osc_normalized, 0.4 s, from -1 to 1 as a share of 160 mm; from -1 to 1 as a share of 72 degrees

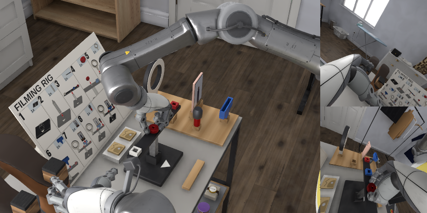R 604 -18 157, 0 0 -100, -59 -80 0, 25, tips 15 29 134, 26 71 136, 6 70 135, -12 47 60. L 618 348 330, 45 -78 -43, -83 -54 12, 104, tips 9 10 133, 25 -112 135, 6 -113 135, -11 -113 131. Base. Camera 249 893 1072, 26 -71 -65, -94 -34 0

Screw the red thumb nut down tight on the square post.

[0.003, 0.000, 0.018, -0.001, 0.000, 0.628, 0.20, -0.008, -0.046, 0.000, 0.001, 0.054, 0.001, 0.001, 0.068, 0.001, 0.000, -0.007, 0.031, -0.003, 0.001, 0.002, 0.000, 0.000, 0.000, -1.00, 0.000, 0.000, 0.000, 0.000, 0.000, 0.000, 0.000, 0.000, 0.000, 0.000, 0.000, 0.000, 0.000, 0.000, 0.000]
